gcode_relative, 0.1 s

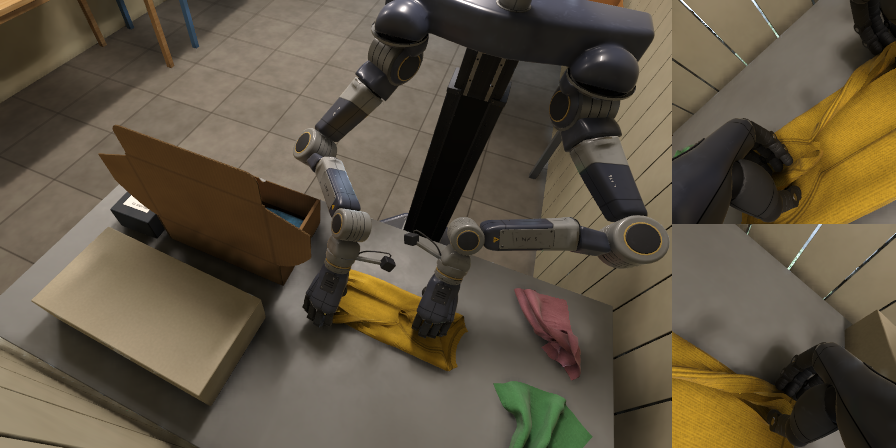R 585 -144 801, 0 1 -100, 100 -5 0, 24, tips 15 27 124, 21 67 125, 4 66 125, -13 67 122, -28 69 109. L 514 56 808, 0 0 -100, -100 0 0, 25, tips 15 -27 124, 21 -66 125, 4 -67 125, -12 -66 122, -27 -69 109. Base. Camera 912 -22 1642, -55 -21 -81, -40 92 4

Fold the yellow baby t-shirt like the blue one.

T1 G91 G1 X-5.1 Y0.0 Z0.1 A0.0 B0.0 C0.2 S24.7
T2 G91 G1 X-3.9 Y0.1 Z-0.2 A0.0 B0.0 C0.0 S25.0
